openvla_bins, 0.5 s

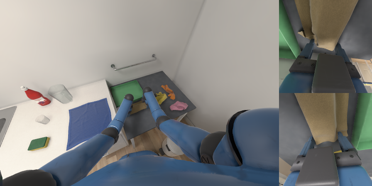R 66 119 973, 0 62 79, -40 -72 56, 80. L -129 192 915, -20 67 71, 40 72 -56, 72. Base. Head -10 52. Camera 1635, 0 -61 -79

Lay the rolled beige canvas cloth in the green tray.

128 128 128 128 128 128 201 128 128 128 129 128 128 180 128 128 128 128 128
